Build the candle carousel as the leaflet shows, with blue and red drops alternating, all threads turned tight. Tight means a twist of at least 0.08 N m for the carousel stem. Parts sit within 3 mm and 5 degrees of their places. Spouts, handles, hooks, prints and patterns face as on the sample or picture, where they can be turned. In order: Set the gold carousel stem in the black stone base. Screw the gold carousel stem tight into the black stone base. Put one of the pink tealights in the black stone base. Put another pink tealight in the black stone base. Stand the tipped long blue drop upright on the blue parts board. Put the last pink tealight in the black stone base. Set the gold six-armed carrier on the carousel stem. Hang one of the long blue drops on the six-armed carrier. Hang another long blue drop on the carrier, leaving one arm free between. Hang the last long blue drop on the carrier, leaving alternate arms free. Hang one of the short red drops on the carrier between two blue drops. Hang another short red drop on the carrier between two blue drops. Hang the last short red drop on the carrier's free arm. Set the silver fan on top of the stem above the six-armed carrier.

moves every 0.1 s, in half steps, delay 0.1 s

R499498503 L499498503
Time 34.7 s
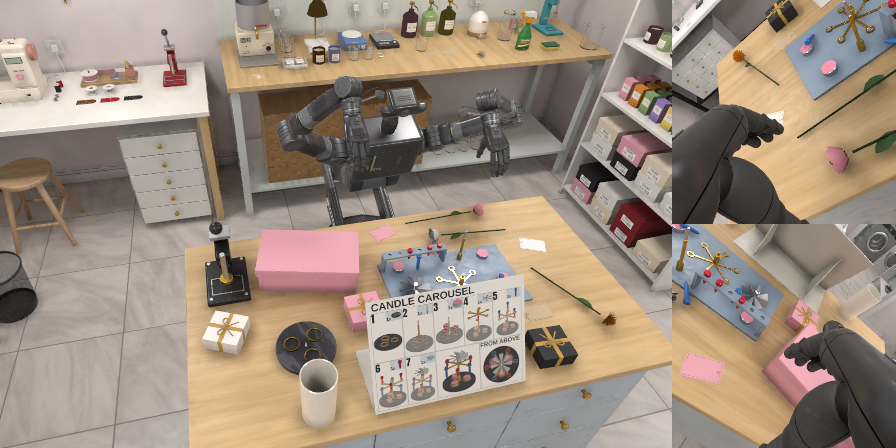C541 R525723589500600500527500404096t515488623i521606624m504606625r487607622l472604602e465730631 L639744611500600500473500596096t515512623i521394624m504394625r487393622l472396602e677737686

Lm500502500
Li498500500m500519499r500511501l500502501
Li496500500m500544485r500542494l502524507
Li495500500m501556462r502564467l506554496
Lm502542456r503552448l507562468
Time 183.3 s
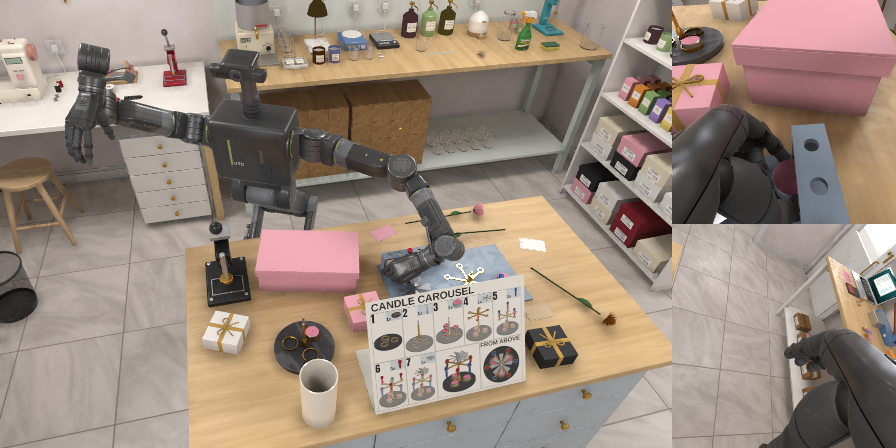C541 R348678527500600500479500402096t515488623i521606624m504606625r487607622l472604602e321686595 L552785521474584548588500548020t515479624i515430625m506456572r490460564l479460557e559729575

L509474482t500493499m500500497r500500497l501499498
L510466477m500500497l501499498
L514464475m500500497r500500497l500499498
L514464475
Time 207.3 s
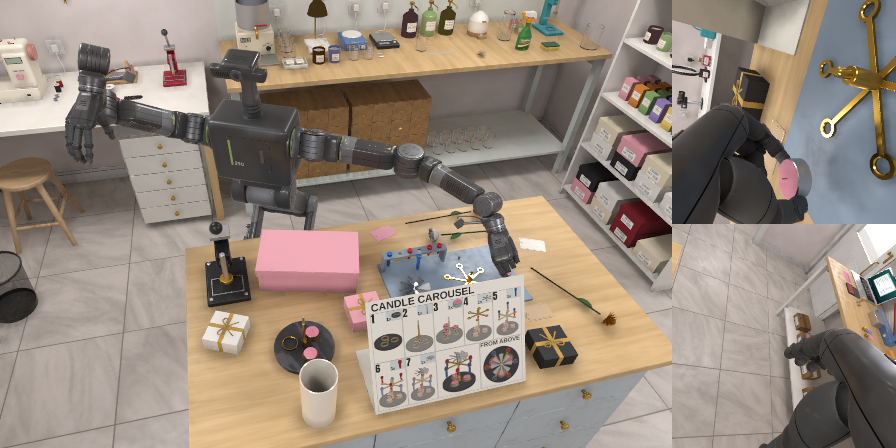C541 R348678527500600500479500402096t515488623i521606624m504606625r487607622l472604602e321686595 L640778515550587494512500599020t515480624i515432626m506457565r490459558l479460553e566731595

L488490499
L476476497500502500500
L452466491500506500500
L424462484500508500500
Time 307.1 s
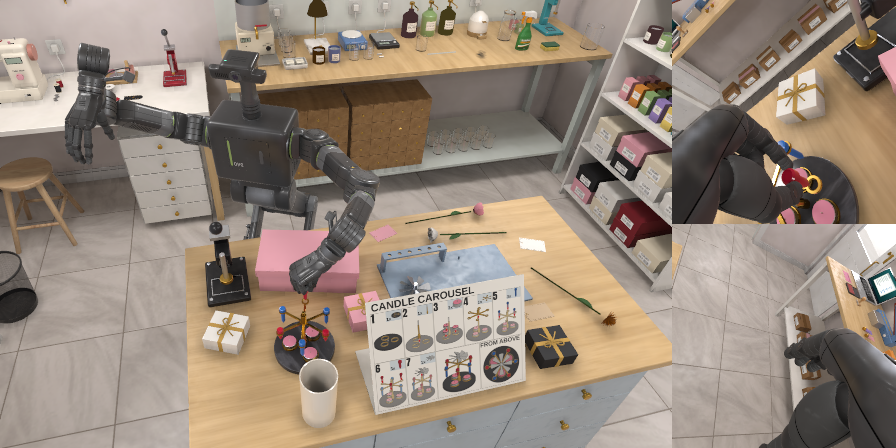C541 R348678527500600500479500402096t515488623i521606624m504606625r487607622l472604602e321686596 L485747467500600500597500523004t515467624i515440626m506455564r490457557l478459552e524719542

L503500505
L503510505497500504500
L500516504i501508498m500501501r500500501l500500501
L499518503
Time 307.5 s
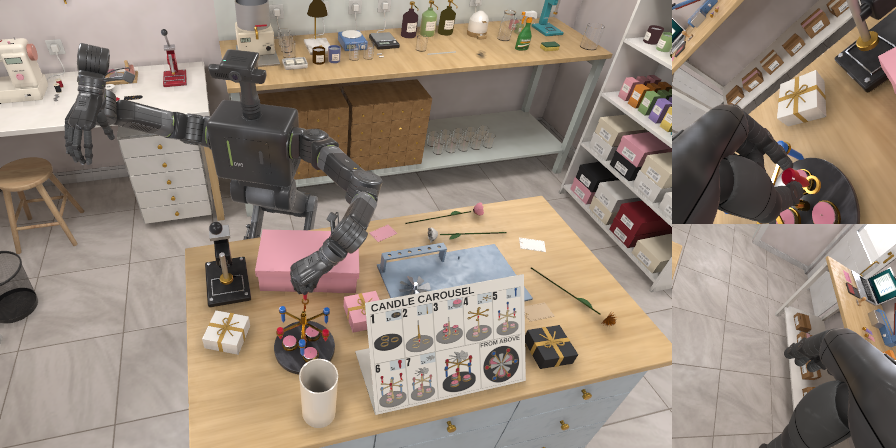C541 R348678527500600500479500402096t515488623i521606624m504606625r487607622l472604602e321686596 L485749467497600499597503523004t515467624i516440626m506455564r490458557l478459552e526721542

L499520503
L499524503
L499522503
L499516503
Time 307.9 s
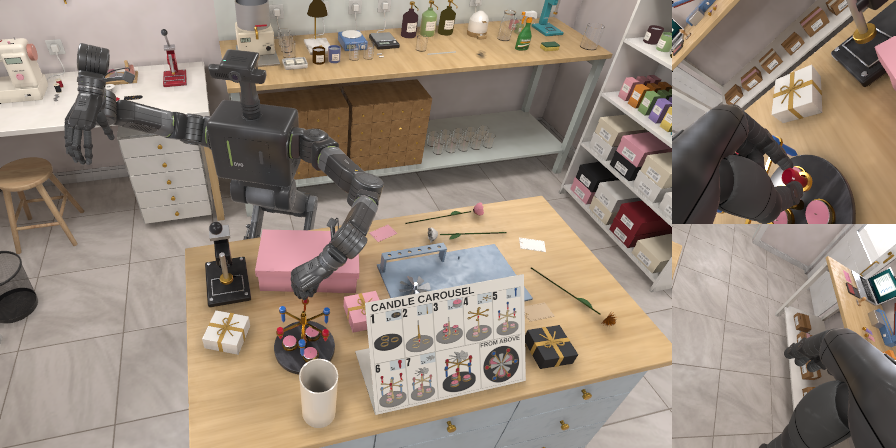C541 R348678527500600500479500402096t515488623i521606624m504606625r487607622l472604602e321686596 L485754467497600499597503523004t515467624i515440626m506456565r490458558l478459553e527723543

L502512504
L504510503
L501506502
L501502502
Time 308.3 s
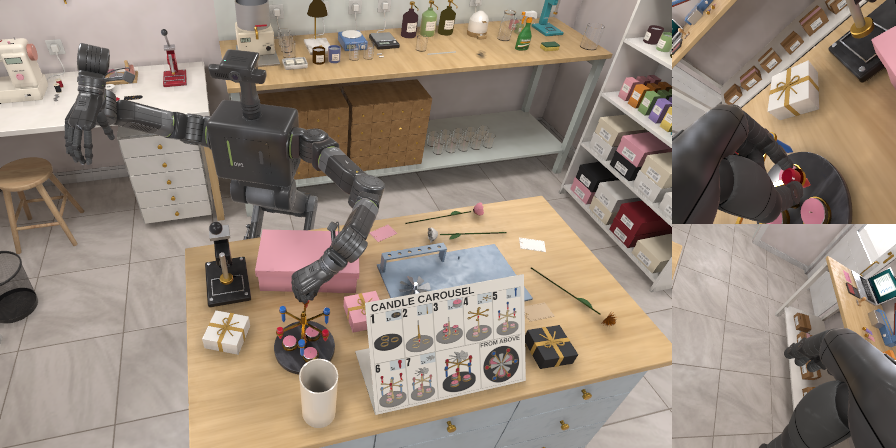C541 R348678527500600500479500402096t515488623i521606624m504606625r487607622l472604602e321686596 L486757467497600499597503522004t516467624i515440626m506456565r490458558l478459553e528725543

hold
hold
L499498503
hold
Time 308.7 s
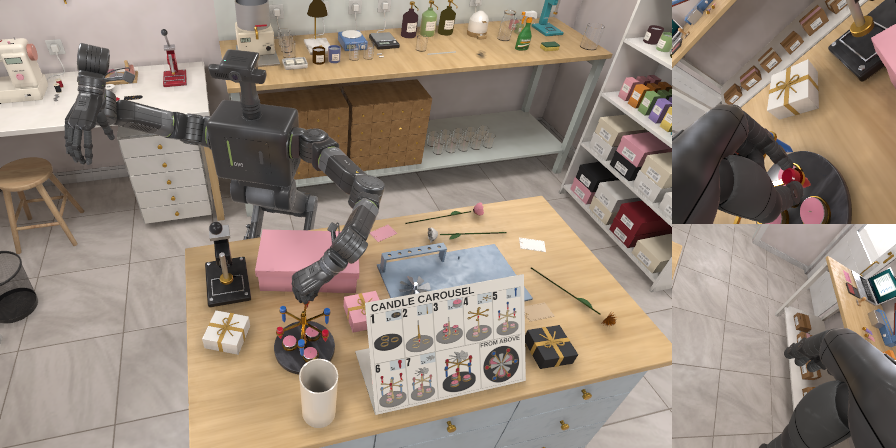C541 R348678527500600500479500402096t515488623i521606624m504606625r487607622l472604602e321686596 L486757467497600499597503523004t516467624i515440626m506456565r490458558l478459553e528726543

hold
L500498504
L501498506
hold
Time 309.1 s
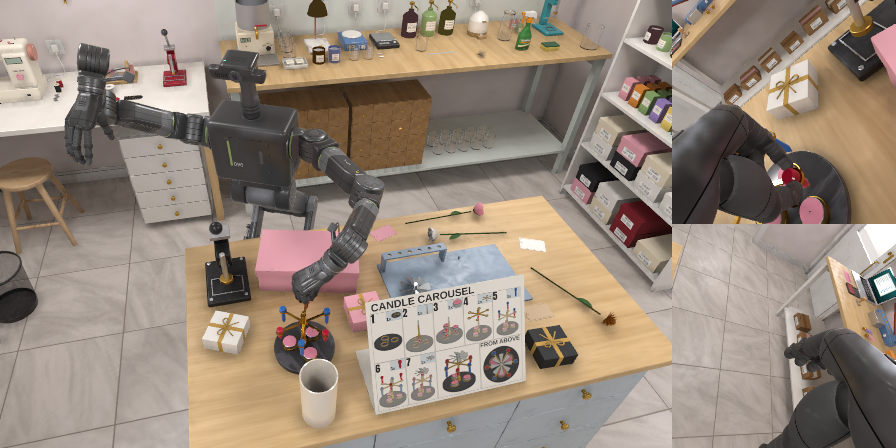C541 R348678527500600500479500402096t515488623i521606624m504606625r487607622l472604602e321686596 L486757468497600499597503523004t516467624i515440626m506456565r490458558l478459553e528726543

hold
hold
L499496503500498500500t500497499i501504499
Lt500501500i500501500
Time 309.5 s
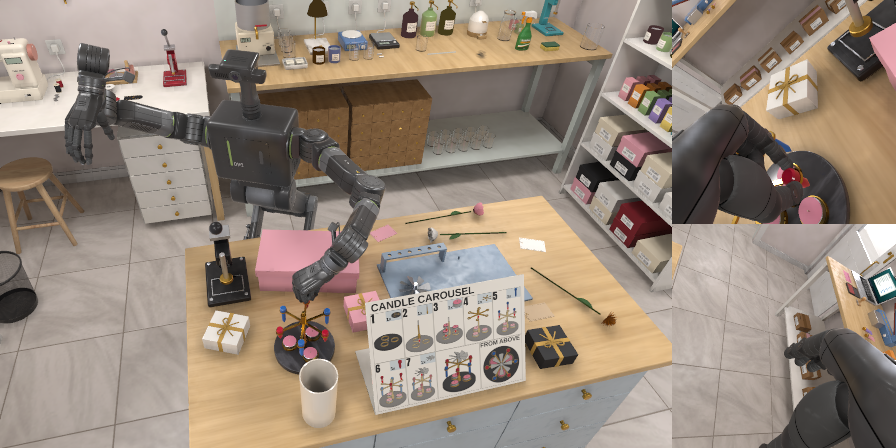C541 R348678527500600500479500402096t515488623i521606624m504606625r487607622l472604602e321686596 L486757468497600499597503523004t516467624i515440626m506456565r490458558l478459553e529726544

L499496503500498500500i500499500
Lt500501500i499498500
Lt500502500i499498500
Lt500503500i499497500
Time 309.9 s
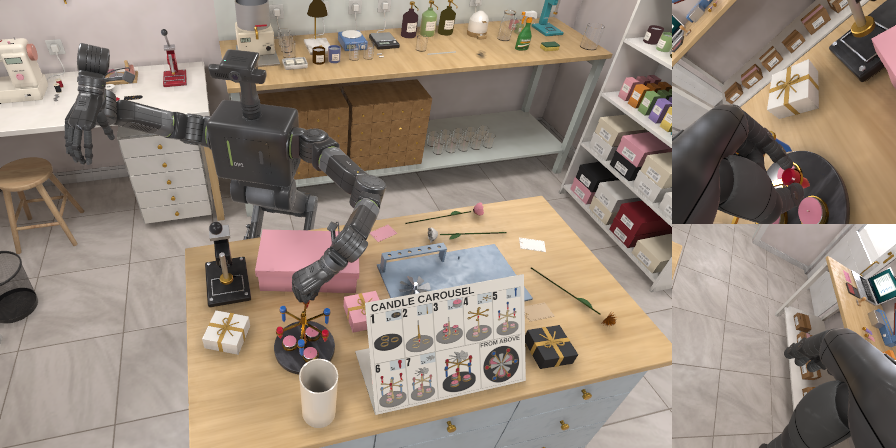C541 R348678527500600500479500402096t515488623i521606624m504606625r487607622l472604602e321686596 L486757468497600499597503524007t515469625i515438626m506456565r490458558l478459553e529726544

Lt500508500i500492500m500501503r500500502l500501502
Lt500512500i500488499m500502504l500501504
L499488503t500509500m500500507r500503504l500500503
L499478503r500502504l500500502
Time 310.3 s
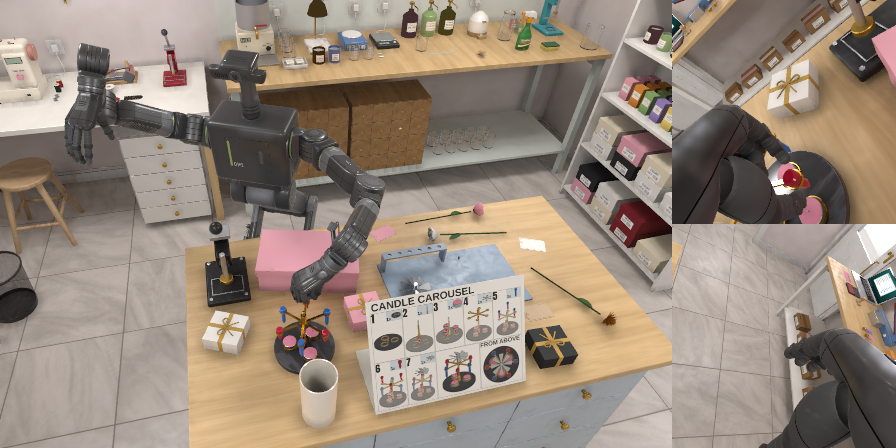C541 R348678527500600500479500402096t515488623i521606624m504606625r487607622l472604602e321686596 L486757468497600499597503524020t515478625i515429626m506458568r490458560l478460555e529726544

L499472503m500499505r500501504l500500502
L502472504r500499503e496482500
L513470507500498500500r500500502
L528468515500496500500r500500502l501500501
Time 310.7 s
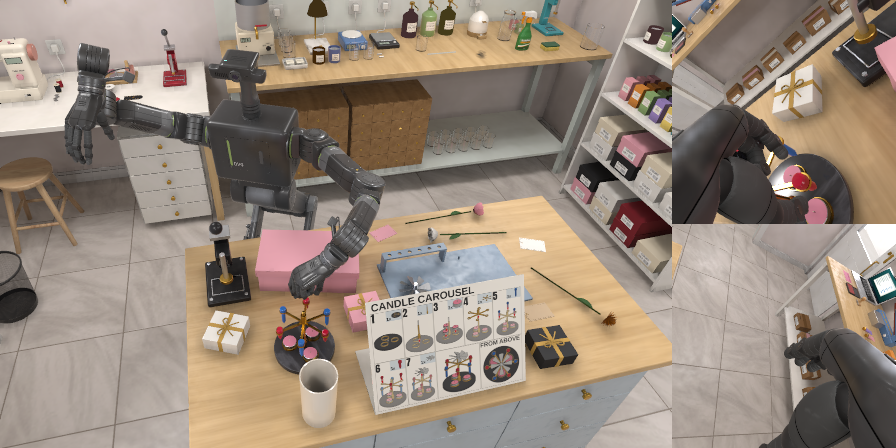C541 R348678527500600500479500402096t515488623i521606624m504606625r487607622l472604602e321686596 L486752468497600499597503524025t515481625i515425625m506457574r490459565l478460558e528723544

L557478527500494500500
L581492539502490499500l501501501
L595504543502488499500
L597512544502488499500
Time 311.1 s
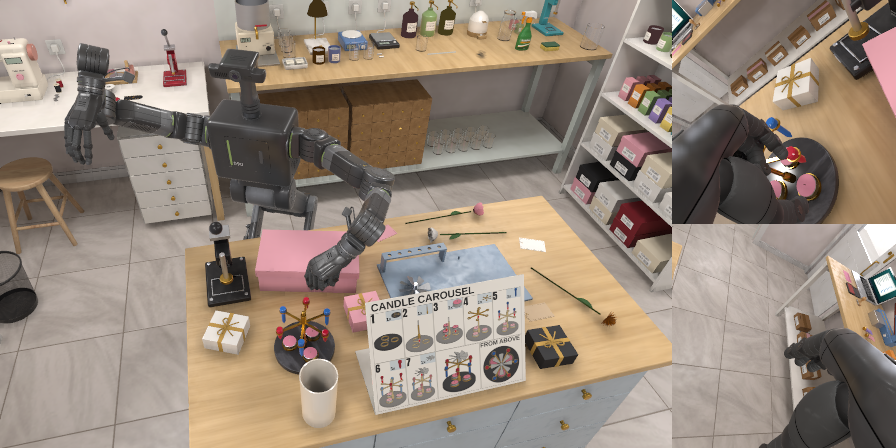C541 R348678527500600500479500402096t515488623i521606624m504606625r487607622l472604602e321686596 L499749474497600499595503530025t515481625i515425625m506457574r490460566l479460559e536722549

L597518544500490500500l500501501e559508557
L595520543499490498500
L596522545501488497500
L593524544502488499500
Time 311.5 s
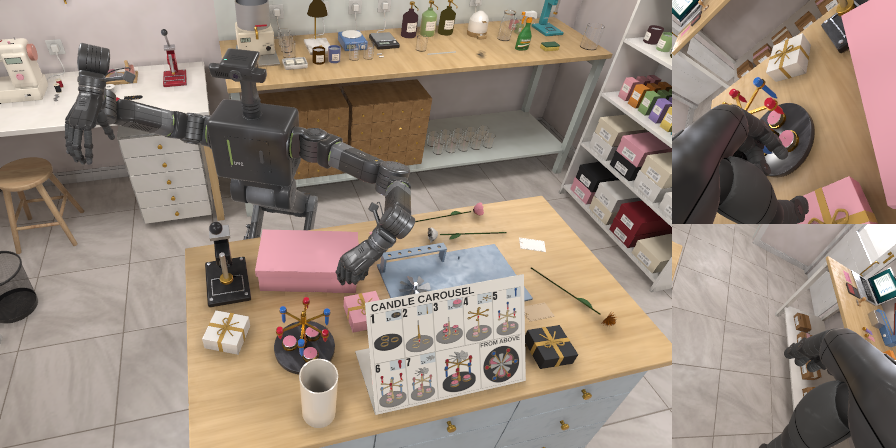C541 R348678527500600500479500402096t515488623i521606624m504606625r487607622l472604602e321686596 L520753482498600499593502537025t515481625i515425625m506457574r490460566l478461560e549725561

L592526542502490499500
L594526541502490499500
L595528543501488497500
L593530544499488498500
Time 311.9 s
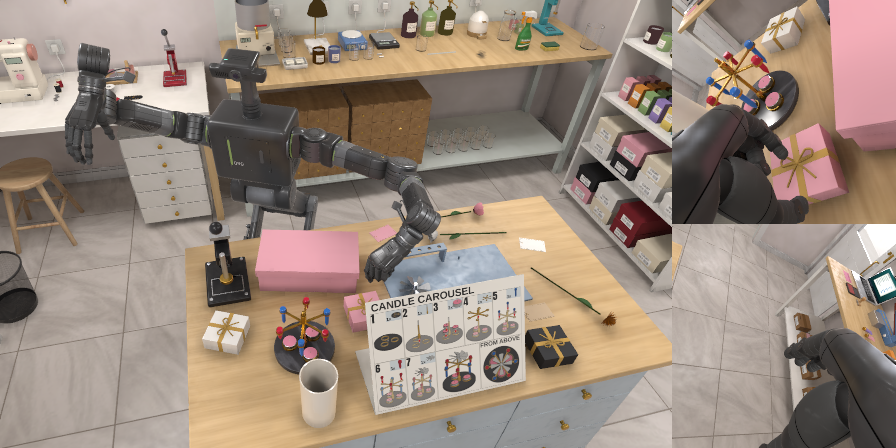C541 R348678527500600500479500402096t515488623i521606624m504606625r487607622l472604602e321686596 L540759491499600500589501545025t515481625i515425625m506457574r490460566l478461560e557727571

L590534543499490498500
L587538540502490499500
L580544537502490499500
L571550533502492499500
